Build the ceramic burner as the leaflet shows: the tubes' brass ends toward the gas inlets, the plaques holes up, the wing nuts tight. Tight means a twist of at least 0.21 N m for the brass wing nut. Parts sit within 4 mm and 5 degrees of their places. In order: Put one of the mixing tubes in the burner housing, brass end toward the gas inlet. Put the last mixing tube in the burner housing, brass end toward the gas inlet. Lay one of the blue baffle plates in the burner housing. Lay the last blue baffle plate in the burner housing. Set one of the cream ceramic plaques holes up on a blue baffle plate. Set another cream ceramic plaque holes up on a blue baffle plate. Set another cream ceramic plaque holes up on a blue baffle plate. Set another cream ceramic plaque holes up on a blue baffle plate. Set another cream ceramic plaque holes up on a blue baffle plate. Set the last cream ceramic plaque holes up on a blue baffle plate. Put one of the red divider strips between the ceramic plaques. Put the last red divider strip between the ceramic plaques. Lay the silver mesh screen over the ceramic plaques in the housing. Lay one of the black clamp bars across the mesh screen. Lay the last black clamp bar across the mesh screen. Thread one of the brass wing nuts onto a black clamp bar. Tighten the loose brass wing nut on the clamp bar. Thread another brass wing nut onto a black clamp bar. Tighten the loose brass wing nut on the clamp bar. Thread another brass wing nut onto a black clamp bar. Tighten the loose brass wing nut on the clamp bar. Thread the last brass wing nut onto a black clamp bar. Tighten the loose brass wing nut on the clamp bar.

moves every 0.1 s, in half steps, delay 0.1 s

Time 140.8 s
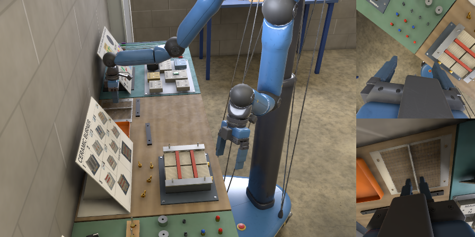C534 R412741653500600500493500600023e491668654 L537701483485596475448514584094e583684556

hold
hold
R497516495
R492534493500498500500
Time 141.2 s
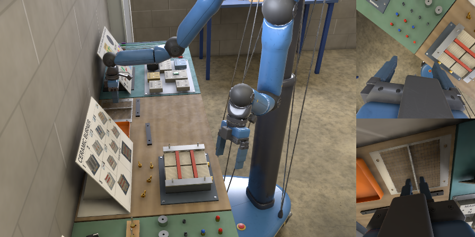C534 R412741652500600500493500600023e491668654 L537701483485596475448514584094e583684556

R493526495
hold
hold
hold
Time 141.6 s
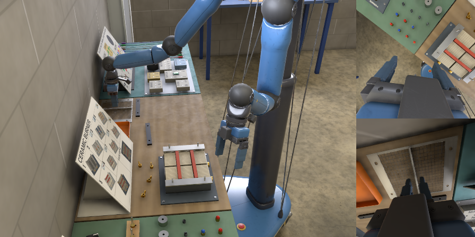C534 R410746651500600500492500600023e488666653 L536700483485596475448514584094e583684556

hold
hold
hold
hold
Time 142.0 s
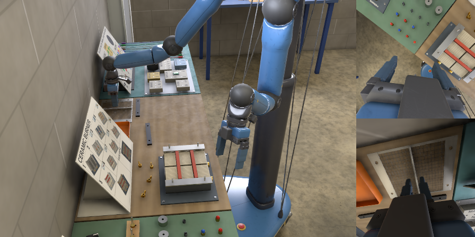C534 R411745651500600500492500600023e488666653 L537701483485596475448514584094e583684556

hold
hold
R498498501
hold
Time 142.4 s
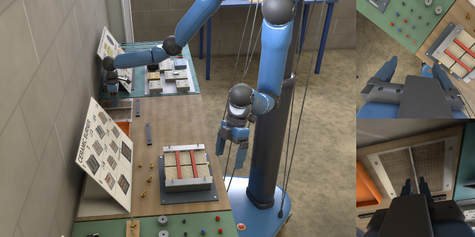C534 R411745651500600500492500600023e488666654 L537701483485596475448514584094e583684556

hold
hold
R501512502
R499524503
R499530503
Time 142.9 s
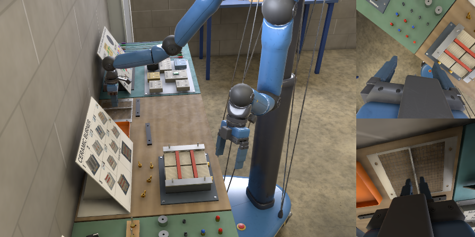C534 R410746652500600500492500600023e487665654 L537701483485596475448514584094e583684556

R500532500
R500526500498500501500
R500516500
R502508499
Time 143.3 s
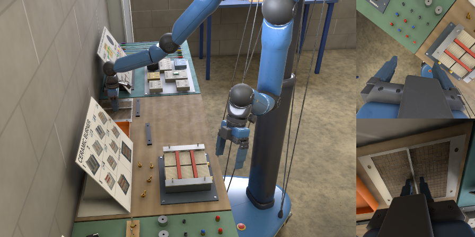C534 R410753652500600500492500600023e483662654 L537701483485596475448514584094e583684556

hold
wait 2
R500500500500500500477
hold
hold
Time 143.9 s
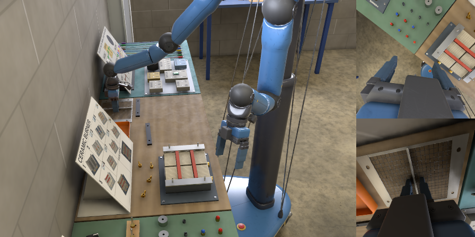C534 R410754652500600500492500600023e483662654 L537701483485596475448514584094e583684556

hold
hold
hold
R501490502
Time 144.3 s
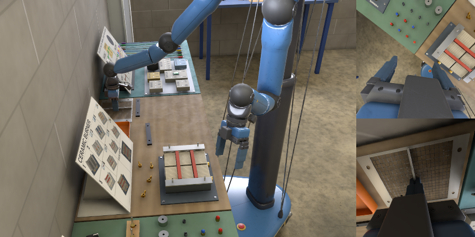C534 R410754652500600500492500600003e483662654 L537701483485596475448514584094e583684556

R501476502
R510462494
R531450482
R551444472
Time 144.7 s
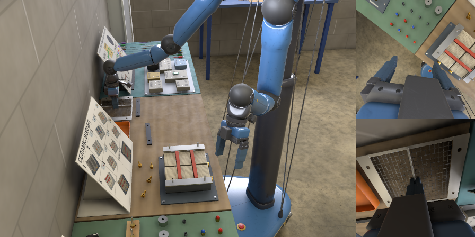C534 R411749651499600500492500600003e488666654 L537701483485596475448514584094e583684556

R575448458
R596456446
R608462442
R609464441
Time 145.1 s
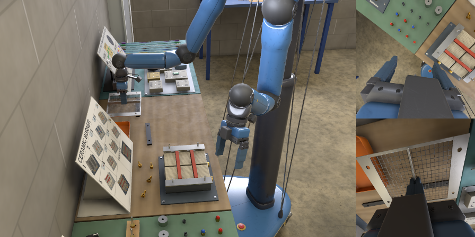C534 R427738643499600500492500600003e507677651 L537701483485596475448514584094e583684556

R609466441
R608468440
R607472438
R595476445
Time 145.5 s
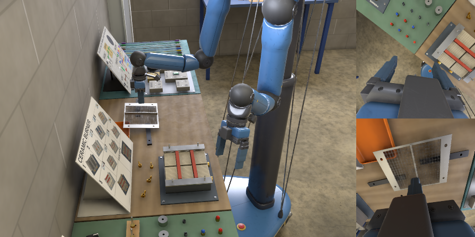C534 R450730629499600500492500600000e527683651 L537701483485596475448514584094e583684556

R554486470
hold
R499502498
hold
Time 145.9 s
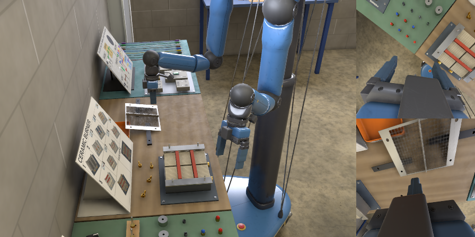C534 R463726622499600500492500600000e536684652 L537701483485596475448514584094e583684556

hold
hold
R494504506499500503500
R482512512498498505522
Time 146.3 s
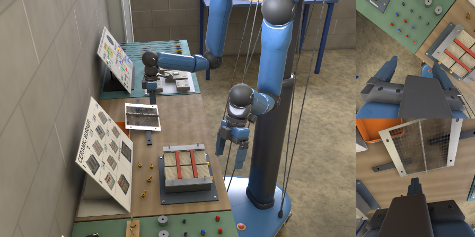C534 R463727622500600500492500600000e536684652 L537701483485596475448514584094e583684556

R464526522499498510500
R450536530500496516500
R449546531499496519500
R456550527498496517500
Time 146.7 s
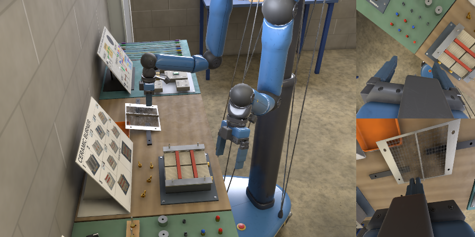C534 R456732626492600499490500599010e535684653 L537701483485596475448514584094e583684556

R474540519500496512500
R489526509500498509500
R497512502
hold
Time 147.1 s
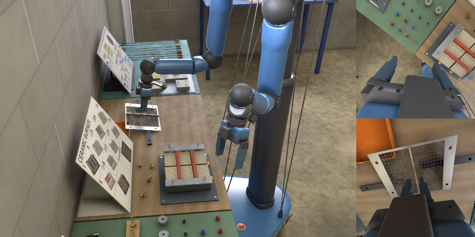C534 R449741631483599498487500599022e536684653 L537700483485596475448514584094e583684556

R500500500
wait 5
R502500499
hold
hold
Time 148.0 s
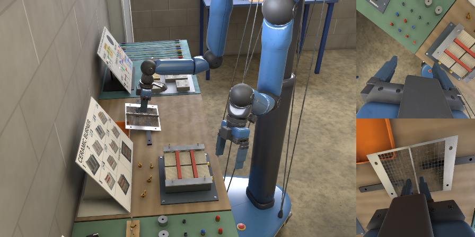C534 R449742630482598498487500599022e537684653 L537701483485596475448514584094e583684556

R497502499
R495506498
R492510498
R493514499499498503500
R496516500
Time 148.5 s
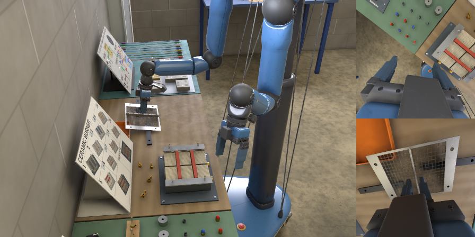C534 R448743630482598498487500599022e536684653 L537701483485596475448514584094e583684556

R499518498500500500500
R499520498
R500522500
R501516502
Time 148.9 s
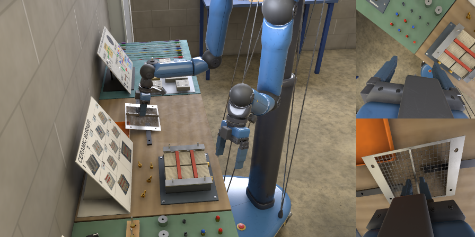C534 R447747630482598497487500599022e535684653 L537701483485596475448514584094e583684556

R500510500
hold
R500500500
hold
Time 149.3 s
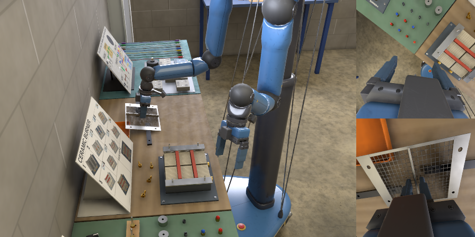C534 R447750630481598497487500599022e535684653 L537701483485596475448514584094e583684556

hold
R500500500500500500478
hold
hold
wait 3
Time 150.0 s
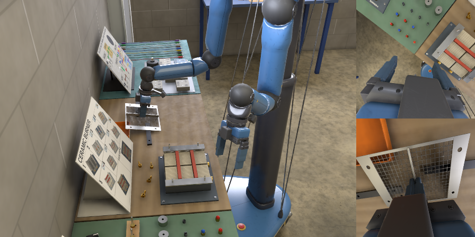C534 R447750630481598497487500599004e535684653 L537701483485596475448514584094e583684556

R500492500
R500478500
R504458486
R509438463
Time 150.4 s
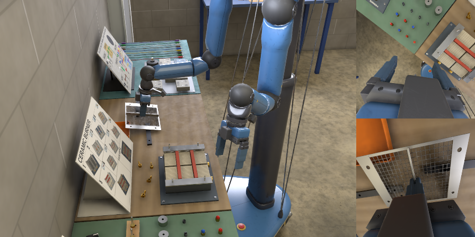C534 R447747630481598497487500599003e535684653 L537701483485596475448514584094e583684556

R514434435501502497500
R520440409501502493500
R525450392501500493500
R525456385499500494500
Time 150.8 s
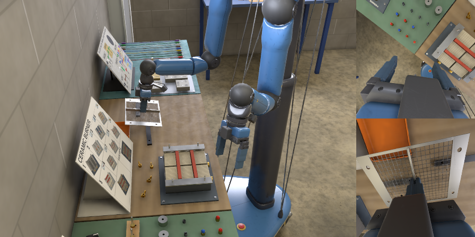C534 R451735616484599498488500599003e533684651 L537700483485596475448514584094e583684556

R530460385499502494500
R535464386501502493500
R545470388501502493500
R552474388499502494500
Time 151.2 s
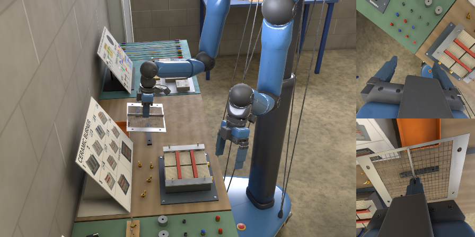C534 R457726591488599499489500599003e525682641 L537701483485596475448514584094e583684556

R559480392499500494500
R565484395499500494500
R572490400499502494500
R579494403501502493500
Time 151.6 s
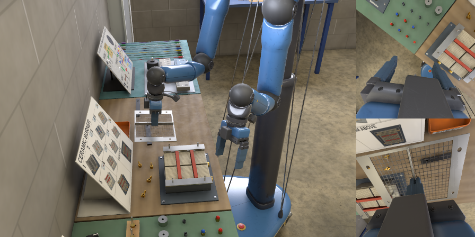C534 R470721567492600499490500599003e523678629 L537701483485596475448514584094e583684556

R583498406501502493500
R584502408499502494500
R579508412499500494500
R573516421500500496500
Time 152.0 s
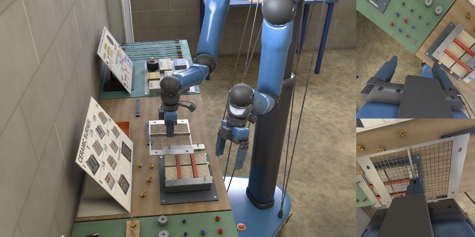C534 R487721546497600500492500600003e524674617 L537701483485596475448514584094e583684556

R556522441500502496500
R531522469
R511516487
R504508495
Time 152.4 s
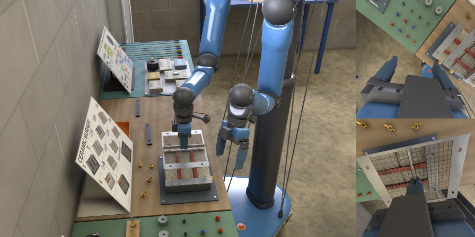C534 R500726533500600501492499600003e526669608 L537701483485596475448514584094e583684556

R502502499
hold
hold
hold
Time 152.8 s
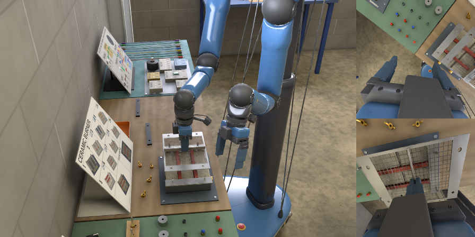C534 R500727532500600500492500600003e526669608 L537701483485596475448514584094e583684556

hold
hold
R500500488
R502502476
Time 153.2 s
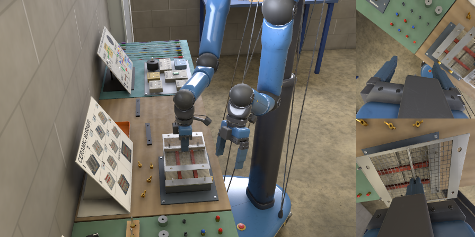C534 R500727532500600500492500600003e526669608 L537701483485596475448514584094e583684556

R506504465
R507504459499498498500
R504502466
R502500478498500501500
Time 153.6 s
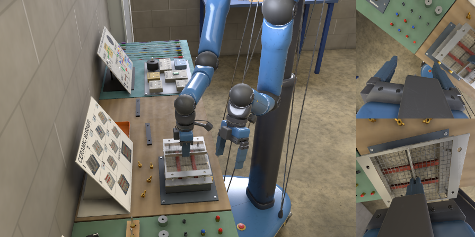C534 R501728524500600500492500600003e525664601 L537701483485596475448514584094e583684556

R501500490
hold
hold
hold
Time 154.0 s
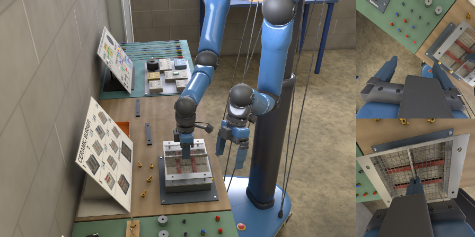C534 R501728522500600500492500600003e525662598 L537701483485596475448514584094e583684556

hold
hold
R500500500
R501504502
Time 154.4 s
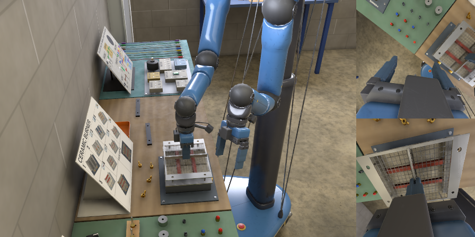C534 R501728522500600500492500600003e525662598 L537701483485596475448514584094e583684556

R501506502
R500508500
R500508500
R500510500
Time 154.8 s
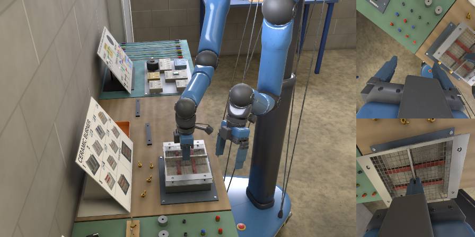C534 R501730522500600500492500600003e525662598 L537701483485596475448514584094e583684556

R500510500
R500508500
R500508500
R500508500
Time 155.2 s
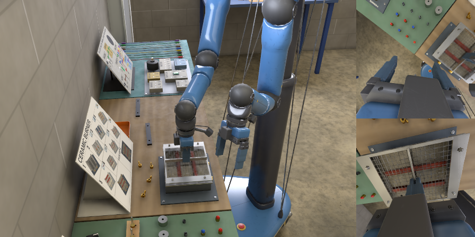C534 R501733522500600500492500600003e525662598 L537701483485596475448514584094e583684556

R501508502
R501510502
R500508500
hold
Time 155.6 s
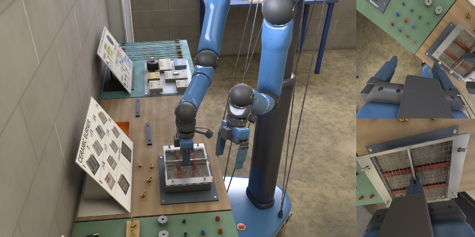C534 R501735522500600500492500600003e525661597 L537701483485596475448514584094e583684556

hold
R501500502500500500512
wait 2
R500500500
hold
